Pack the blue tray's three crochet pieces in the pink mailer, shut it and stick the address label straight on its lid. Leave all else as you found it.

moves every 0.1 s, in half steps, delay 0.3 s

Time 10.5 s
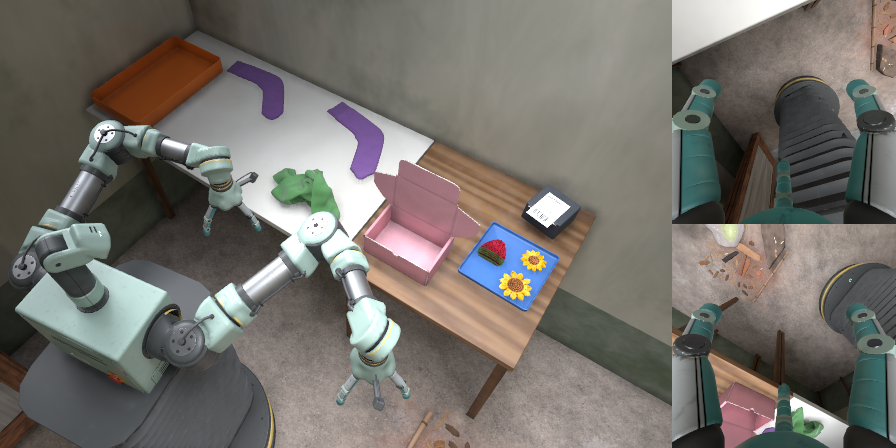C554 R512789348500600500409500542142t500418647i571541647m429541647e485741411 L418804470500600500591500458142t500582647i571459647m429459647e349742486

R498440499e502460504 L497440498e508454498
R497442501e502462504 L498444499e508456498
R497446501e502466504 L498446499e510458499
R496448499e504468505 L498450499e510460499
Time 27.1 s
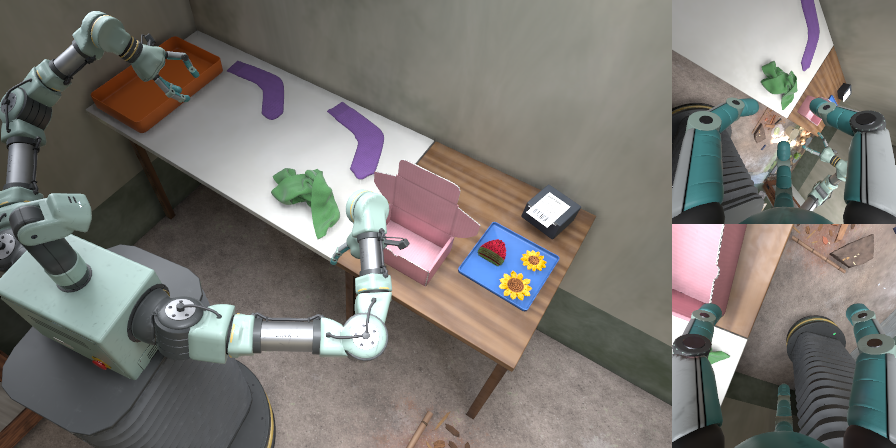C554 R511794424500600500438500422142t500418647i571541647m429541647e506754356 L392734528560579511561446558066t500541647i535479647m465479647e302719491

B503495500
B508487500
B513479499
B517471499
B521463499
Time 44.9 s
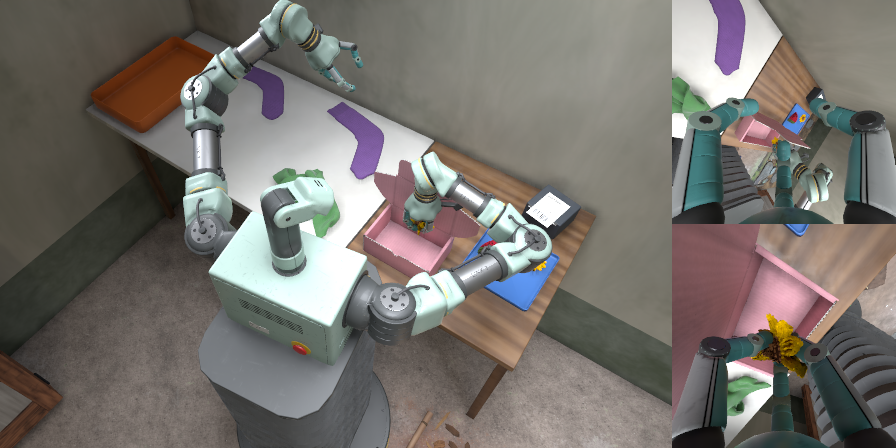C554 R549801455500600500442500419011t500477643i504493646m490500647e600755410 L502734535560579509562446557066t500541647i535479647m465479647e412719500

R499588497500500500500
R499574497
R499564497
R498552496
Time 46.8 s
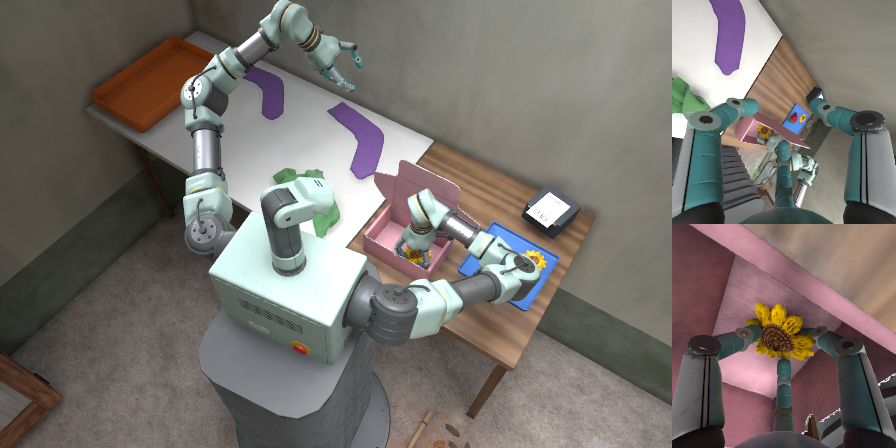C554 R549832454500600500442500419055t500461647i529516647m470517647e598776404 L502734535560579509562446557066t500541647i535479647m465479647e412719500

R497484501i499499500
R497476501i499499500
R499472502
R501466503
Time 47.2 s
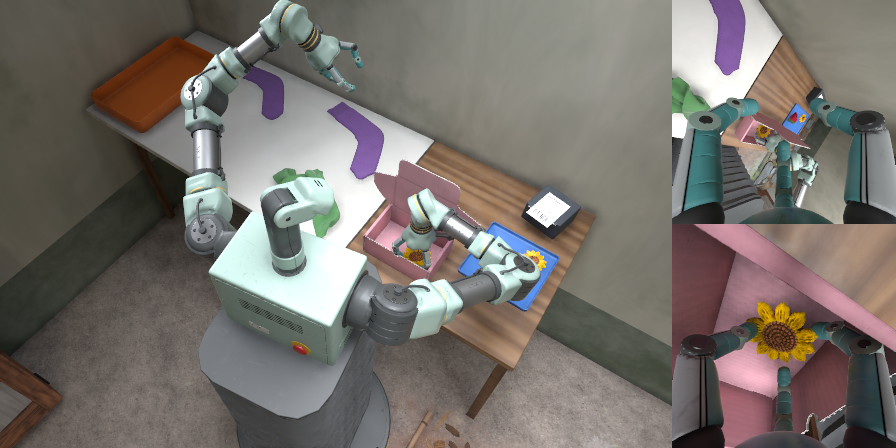C554 R549832454500600500442500419068t500458646i537522647m463521646e598776404 L502734535560579509562446557066t500541647i535479647m465479647e412719500

R504456505
R503448507
R503444507
R501434503
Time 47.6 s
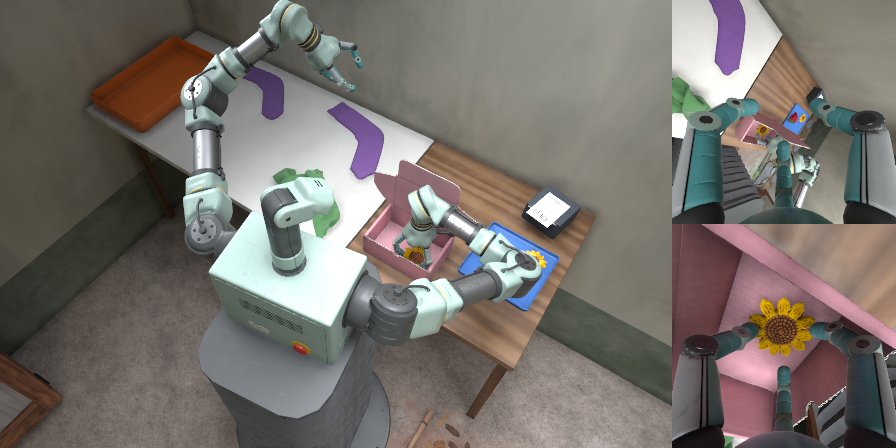C554 R549829455500600500442500419067t500459647i536521647m464521646e599773405 L502734535560579509562446557066t500541647i535479647m465479647e412719500

R498416496
R506406480
R527408460e524456470
R554430440500502500500
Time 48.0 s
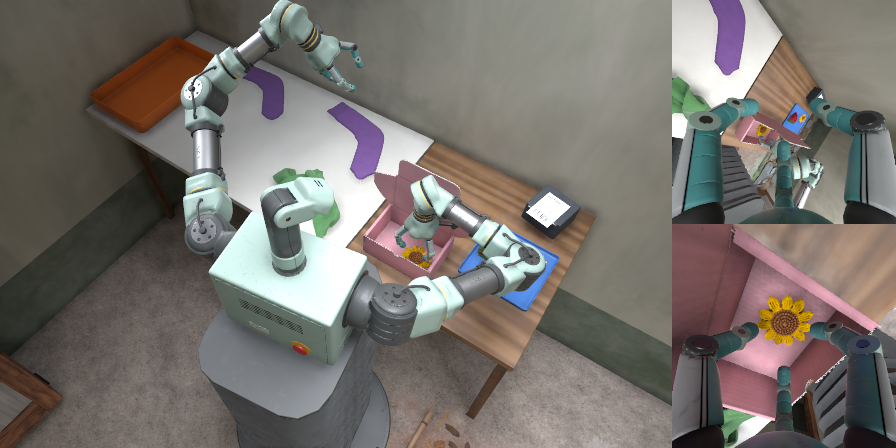C554 R550819456500600500442500419067t500459647i536521647m464521646e600768407 L502734535560579509562446557066t500541647i535479647m465479647e412719500

R580462425
R596486418
R602498416498502499500
R603500418
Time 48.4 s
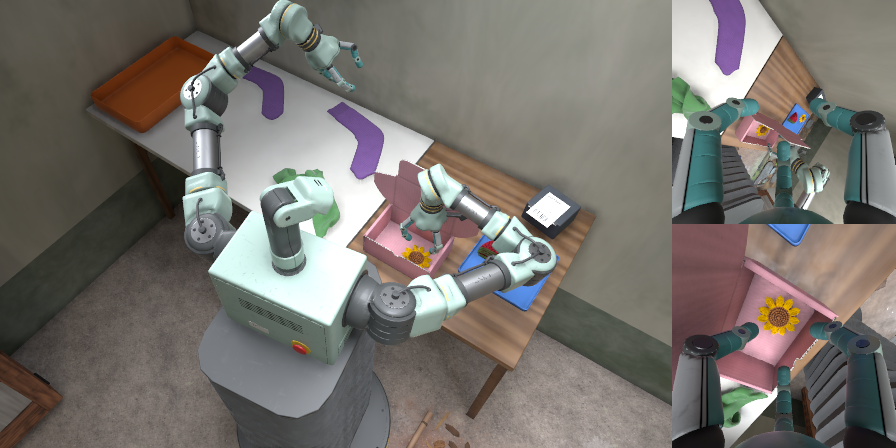C554 R553806452500600500442500419067t500459647i536521647m464521646e603759402 L502734536560579509562446557066t500541647i535479647m465479647e411719500

R605500422498502499500
R610500434500504500500
R617502448500506500500
R624502472500506500500
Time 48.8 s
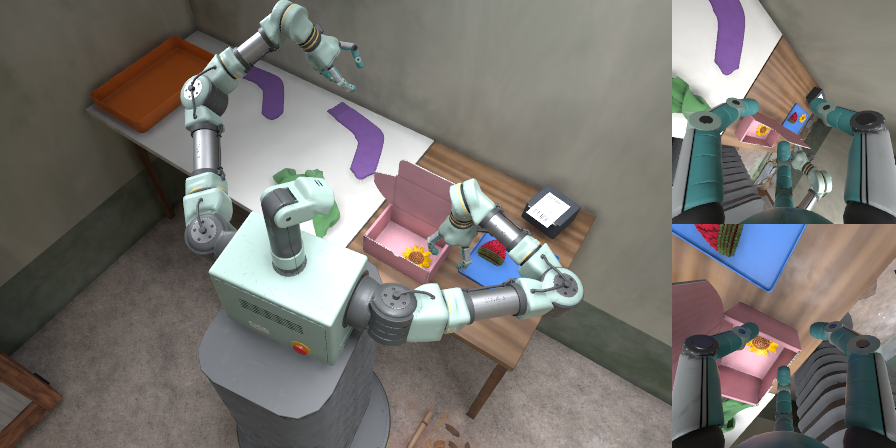C554 R572804437500600500441500419067t500459647i536521647m464521646e611756380 L502734535560579510562446557066t500541647i535479647m465479647e411719500

R627504493498506499500
R627506511499508497500
R625506526499508497500
R620506542499510497500
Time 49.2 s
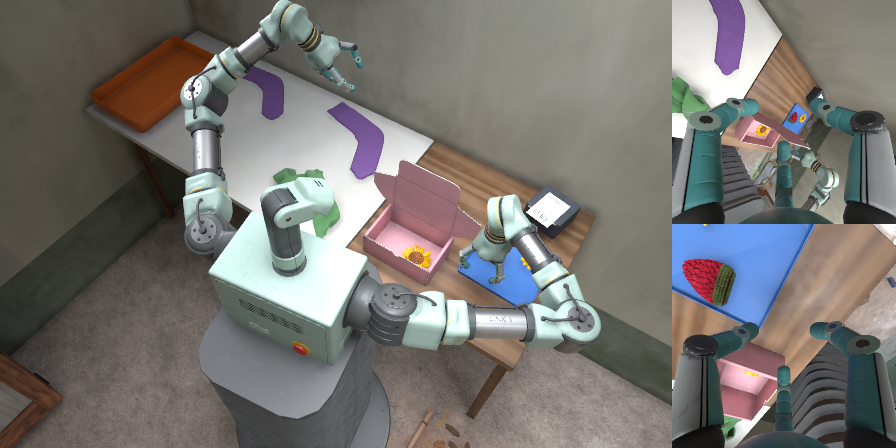C554 R592805428499600500439500421067t500459647i536521647m464521646e612752360 L502734535560579510562446557066t500541647i535479647m465479647e411719500

R612506558501510498500
R601508573501510498500
R585510584501510498500
R565508581499510497500
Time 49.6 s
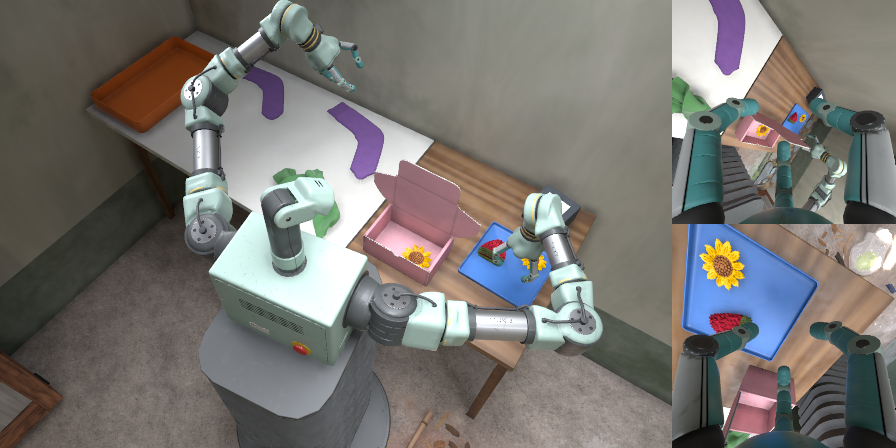C554 R614806431499600500435499424067t500459647i536521647m464521646e612752361 L502734535560579509562446557066t500541647i535479647m465479647e412719500

R546506566499508497500
R526500545
R512498522
R502496508501502498500
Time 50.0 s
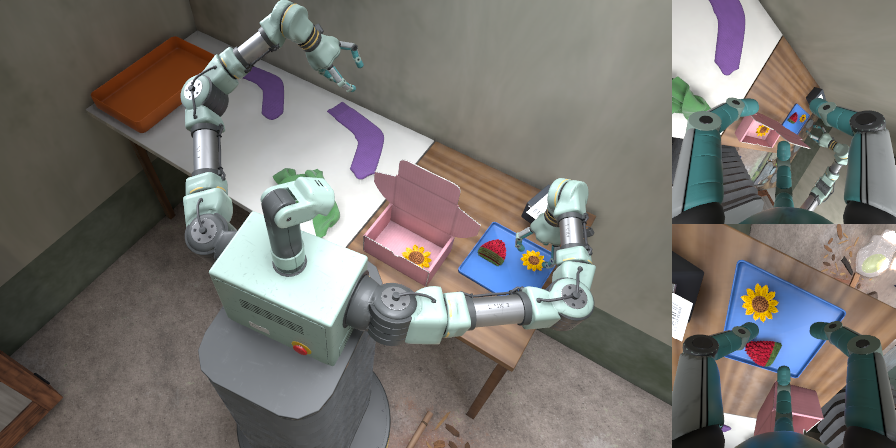C554 R629808443499600500431499428067t500459647i536521647m464521646e611753376 L502734535560579510562446557066t500541647i535479647m465479647e411719500

R497496501
hold
R496494500501500498500
hold
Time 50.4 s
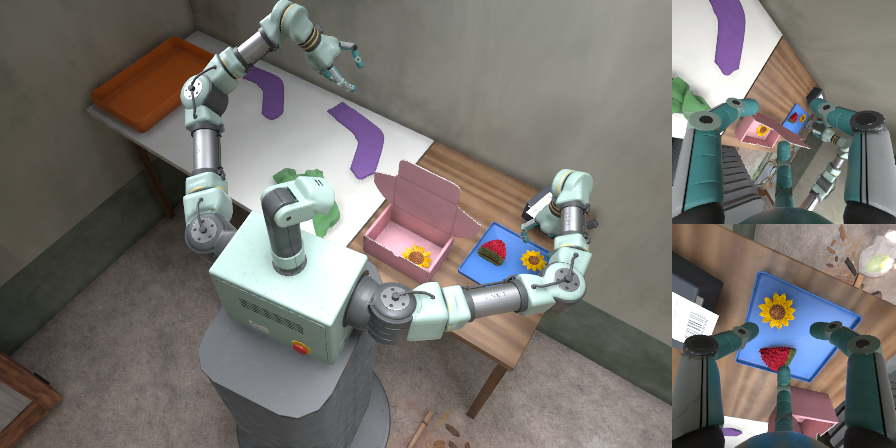C554 R634809450500600499429499430067t500459647i536521647m464521646e610752383 L502734535560579509562446557066t500541647i535479647m465479647e411719500

hold
R498512499t500504500i496498500m503498501
R497532501t500504499i495497499m504498500
R499560502t500512497i485491496m514492497
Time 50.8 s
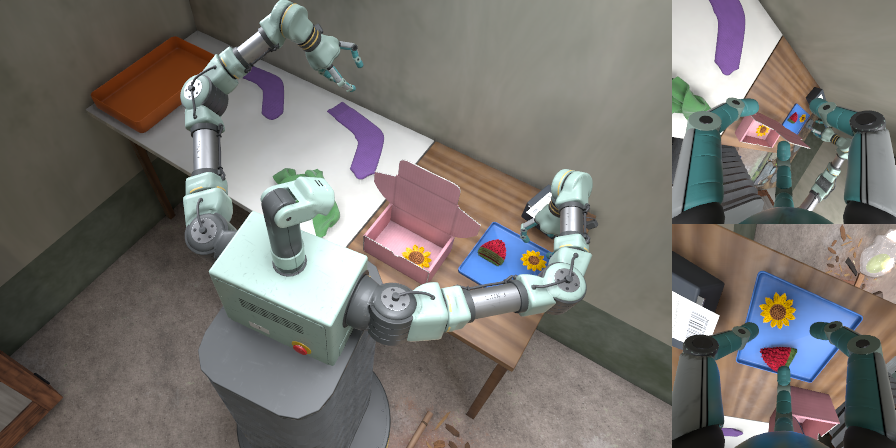C554 R634809450500600500429500430067t500459647i536521647m464521646e610753383 L502734535560579510562446557066t500541647i535479647m465479647e411719500

R498580503t500503499i497498499m503498499
R498588503t500498501i503501501m499501501
R496584502
R497572501m497502501
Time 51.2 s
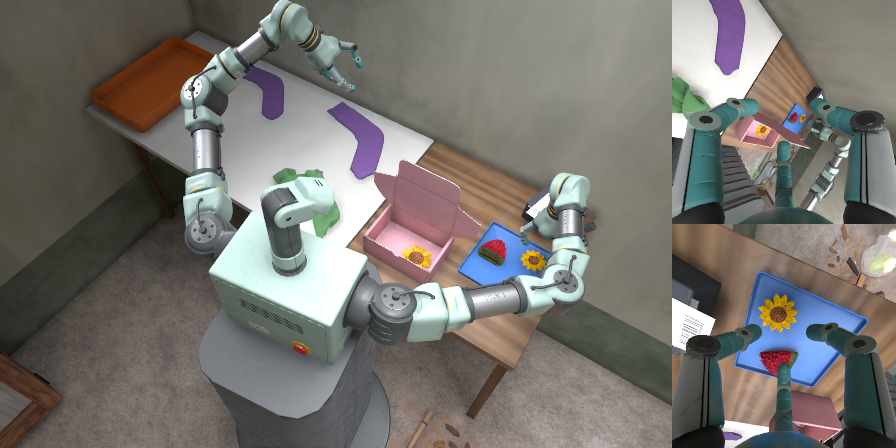C554 R634813450500600500429500430059t500463646i532519646m467519646e610755384 L502734535560579510562446557066t500541647i535479647m465479647e411719500

R497558498
R497544498
R497532498
hold
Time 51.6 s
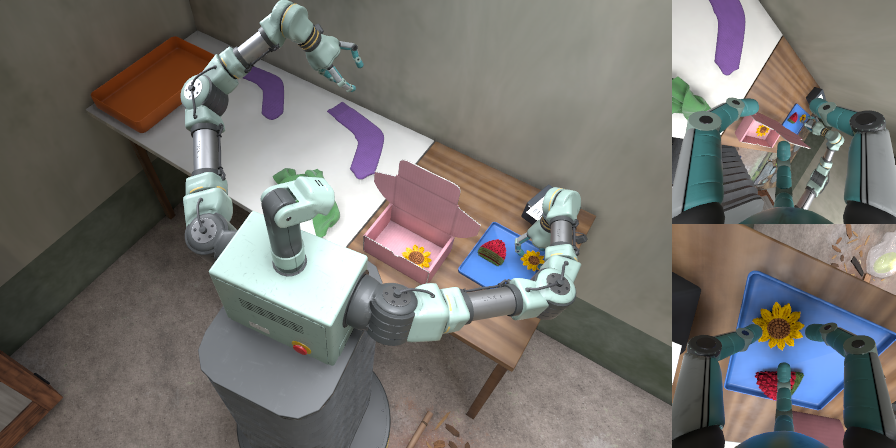C554 R634828451500600500429500430057t500463647i532518646m469518647e608763385 L502734535560579509562446557066t500541647i535479647m465479647e411719500

R497506498
R497504498
Ri500501500
hold
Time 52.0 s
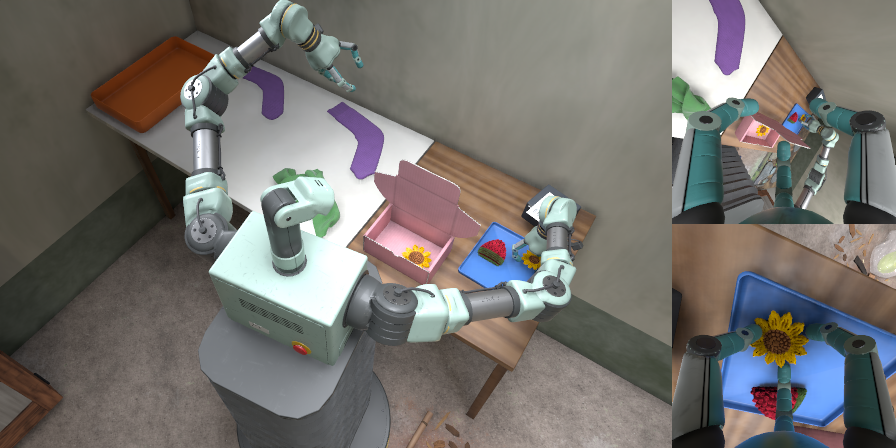C554 R635836451500600500429500430058t500463647i532518646m468519646e608766386 L502734535560579509562446557066t500541647i535479647m465479647e411719500

Rt500499500
Rt500505500i496498500m503497500
hold
Rm504497500
Rt500504500i496498500
Rt500504500m504498500
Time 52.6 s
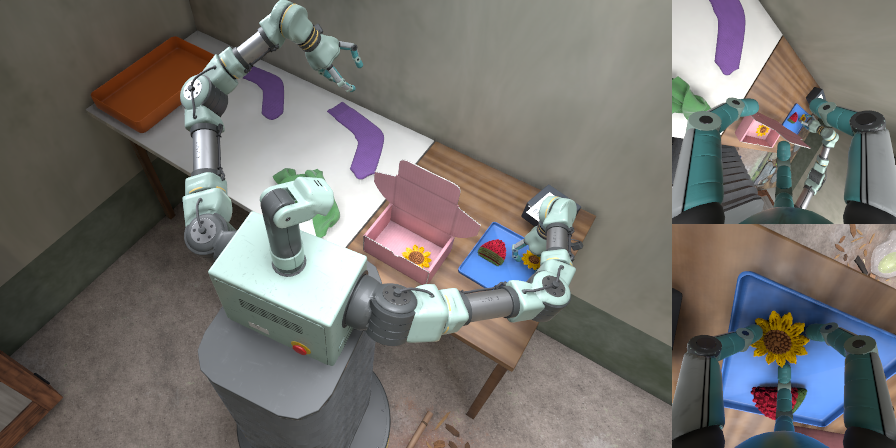C554 R635836451500600501429500430055t500465646i531518646m469519646e608766386 L502734535560579509562446557066t500541647i535479647m465479647e412719500

Rt500504500i496498500m504498500
Rt500504500i496498500m504497500
Rt500504500i496498500
Rt500505500i496497500m504497500
hold
Rt500505500i496497500m504497500
Rt500499500i496497500m504497500
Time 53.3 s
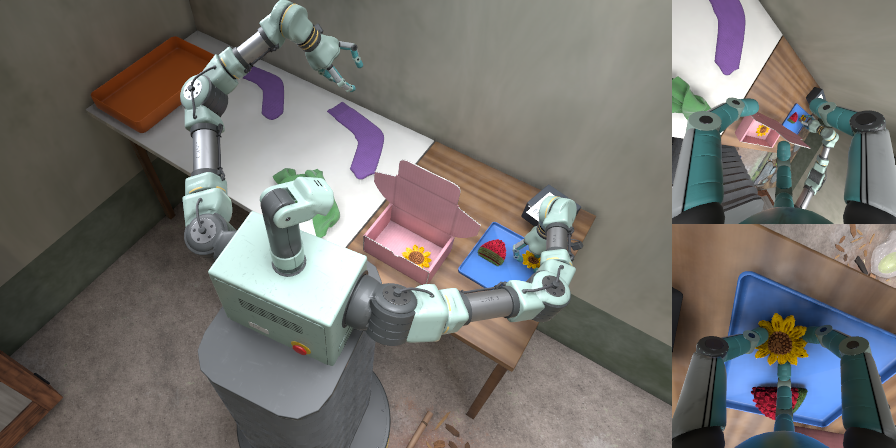C554 R635836451500600501429501430045t500471646i527516646m473516646e608766386 L502734535560579509562446557066t500541647i535479647m465479647e412719500

Rt500499500i496497500m504497500
Ri495497500m504497500
Rm505497500
Ri495497500m505497500
Ri494497500m505497500
Ri494497499m506497499
Ri494496499m506497499
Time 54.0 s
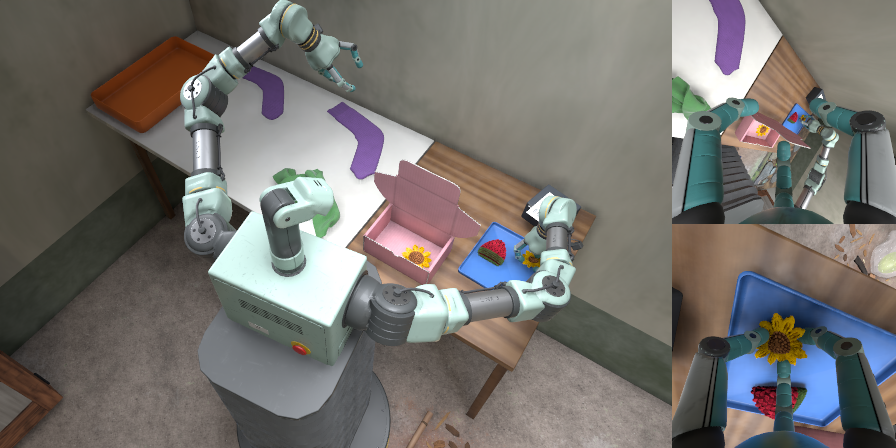C554 R634835451500600500429500430038t500472647i523513647m477513647e608766386 L502734535560579510562446557066t500541647i535479647m465479647e412719500

Ri494496499m506496499
Ri494496499m506497499
Ri495497500m505496500
Ri495498500m504497500
Ri495498500m504497500
